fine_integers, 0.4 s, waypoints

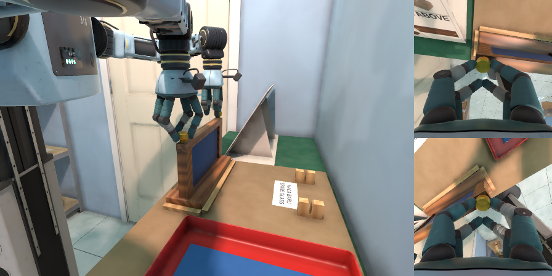R 346 -72 197, 0 0 -100, -81 -59 0, 20, tips 19 -18 131, 19 18 131, -19 5 127, -19 -7 127. L 439 164 197, 0 0 -100, -25 -97 0, 19, tips 19 18 131, 19 -18 131, -19 -7 127, -19 5 126. Base. Camera 387 -546 328, 4 95 -29, 100 -5 -1
34610,-7209,19690,27988,-14264,-27,1976,1857,-1805,13085,1857,1791,13111,-1857,548,12708,-1857,-714,12730,43865,16448,19723,31138,-3993,20,1934,1905,1766,13073,1857,-1788,13063,-1857,-673,12657,-1857,510,12604,0,0,0

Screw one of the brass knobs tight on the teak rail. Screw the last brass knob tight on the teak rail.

36504,-7066,19638,16231,-26873,99,446,1865,-690,12684,1857,38,12413,-1857,74,12488,-1857,-246,12522,45306,17784,19740,24370,-19857,49,455,1895,349,12557,1857,347,12165,-1857,88,12282,-1857,-211,12233,20,-13,4
